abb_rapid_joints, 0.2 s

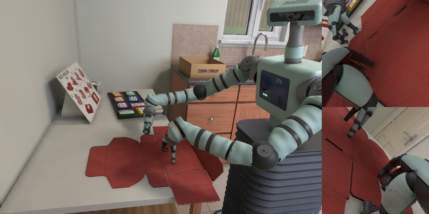R joints 50 34 -26 53 122 -72 -57, 611 -179 809, 13 34 -93, 32 87 37, 28, tips 13 11 91, 13 68 91, 5 36 63. L joints 57 23 -43 73 90 -75 -14, 545 9 810, 1 0 -100, -24 97 -1, 62, tips 13 12 102, 12 -89 103, 5 -36 62. Torso joints 229. Base. Camera 748 828 1359, -18 -91 -36, -98 18 5
T_ROB_R: MoveAbsJ [50.0,34.4,-26.1,53.5,122.5,-72.1,-56.6], vmax, fine, tool0;
T_ROB_R: g_MoveTo 28.1;
T_ROB_R: Set_thumb [12.7,11.5,90.5];
T_ROB_R: Set_index [13.0,67.8,91.4];
T_ROB_R: Set_middle [5.2,36.5,62.7];
T_ROB_L: MoveAbsJ [57.4,23.5,-42.8,72.7,90.4,-75.1,-14.3], vmax, fine, tool0;
T_ROB_L: g_MoveTo 62.4;
T_ROB_L: Set_thumb [12.6,12.4,101.7];
T_ROB_L: Set_index [12.5,-88.8,103.4];
T_ROB_L: Set_middle [5.2,-36.4,62.4];
Set_torso [228.6];
Set_base [0.0,0.0,0.0];

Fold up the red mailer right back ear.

T_ROB_R: MoveAbsJ [50.5,33.4,-26.4,52.7,122.0,-71.5,-56.8], vmax, fine, tool0;
T_ROB_R: g_MoveTo 29.0;
T_ROB_R: Set_thumb [13.5,11.3,90.6];
T_ROB_R: Set_index [12.7,67.7,91.9];
T_ROB_R: Set_middle [5.2,36.5,62.8];
T_ROB_L: MoveAbsJ [56.7,23.0,-43.0,71.4,89.8,-74.3,-15.2], vmax, fine, tool0;
T_ROB_L: g_MoveTo 47.4;
T_ROB_L: Set_thumb [15.9,2.6,103.7];
T_ROB_L: Set_index [13.1,-74.0,106.5];
Set_torso [227.5];
Set_base [-0.2,0.0,0.0];
